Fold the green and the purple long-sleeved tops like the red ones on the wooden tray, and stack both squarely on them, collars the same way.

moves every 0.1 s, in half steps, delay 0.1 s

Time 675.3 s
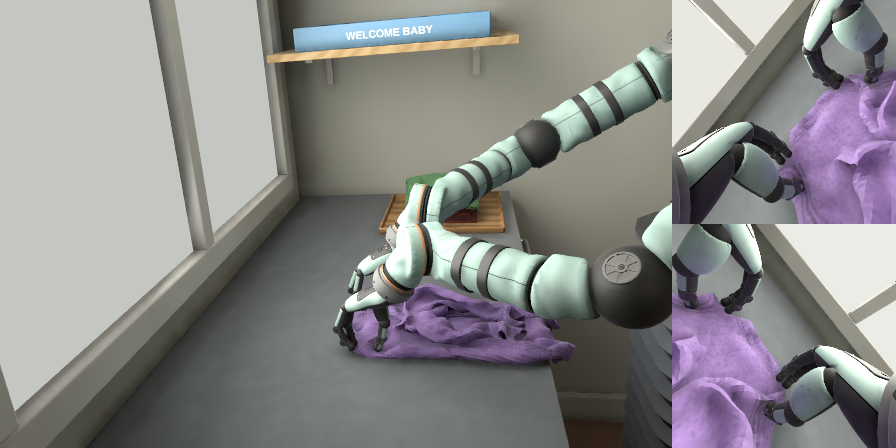C519 R507623498496600501400496501029t511519604i518560605m504561606e591565540 L501623464497600501593503465029t512481604i518439606m503440605e575575402

Rt503499501
Rt502502501i500497500m500496500 Lt501498500i500504499m500502500
Rt501504500i500495500m500494500 Lt501496500i500506499m500505500
Rt501505500i500495500 Li500506500
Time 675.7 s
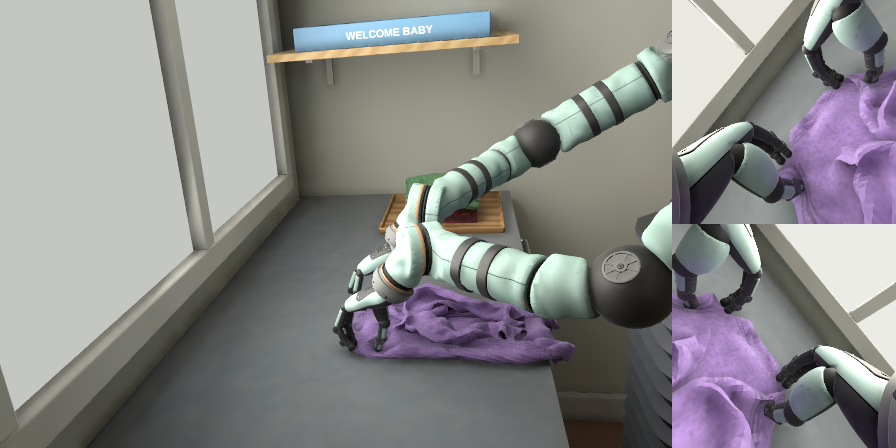C519 R507623498497600500400497501028t512519605i518559605m504560606e591565540 L501623464497600501593503465029t512481604i518440606m503440605e575575402

Rt501506500i500494500m500494500 Lm500505500
Ri500494500m500494500 Lt501496500i500504500m500505500
Rt501501500i500494500m500494500 Lt501496500i500505500m500505500
Ri500494499m500493499 Lt501495500i500505500m500505500
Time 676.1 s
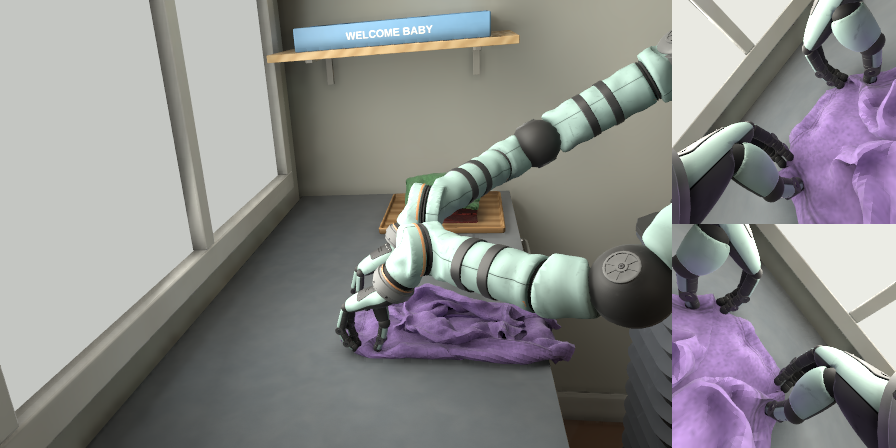C519 R507623498497600500400497501020t511520605i518553606m503553606e591565540 L501623464497600501593503465022t512480604i518446605m503446605e575575402

Ri500494499m500493499 Lt501500500i500505500m500505500
Ri500494499m500493499 Li500506500m500505500
Ri500495500m500494499 Li500506500m500505500
Ri500496500m500494499 Li500506500m500505500
